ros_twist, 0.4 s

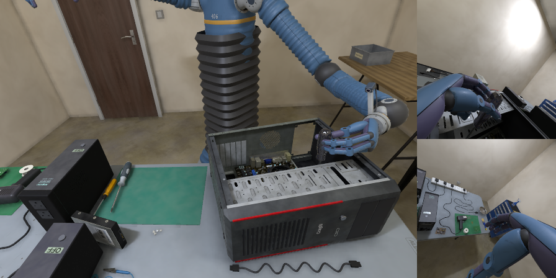R 870 12 626, 0 0 -100, 100 0 0, 116, tips 15 -27 139, 23 111 142, 6 111 142, -11 112 137. L 523 897 239, 71 -68 -19, -70 -71 -9, 29, tips 16 -21 145, 24 -66 142, 6 -65 142, -9 -36 58. Camera 1057 1095 598, -50 -67 -55, -76 64 -9

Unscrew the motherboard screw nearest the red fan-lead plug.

right_twist: {linear: {x: -0.001, y: -0.003, z: 0.001}, angular: {x: 0.00, y: 0.00, z: 0.00}}
right_gripper: {position: 0.116}
right_thumb: {thumb_x: 0.000, thumb_y: 0.000, thumb_z: 0.000}
right_index: {index_x: 0.000, index_y: 0.000, index_z: 0.000}
right_middle: {middle_x: 0.000, middle_y: 0.000, middle_z: 0.000}
right_ring: {ring_x: 0.000, ring_y: 0.000, ring_z: 0.000}
left_twist: {linear: {x: 0.004, y: 0.005, z: 0.000}, angular: {x: 0.00, y: 0.00, z: 0.76}}
left_gripper: {position: 0.014}
left_thumb: {thumb_x: -0.001, thumb_y: 0.005, thumb_z: 0.001}
left_index: {index_x: 0.000, index_y: 0.000, index_z: 0.000}
left_middle: {middle_x: 0.000, middle_y: 0.000, middle_z: 0.000}
left_ring: {ring_x: 0.000, ring_y: 0.000, ring_z: 0.000}
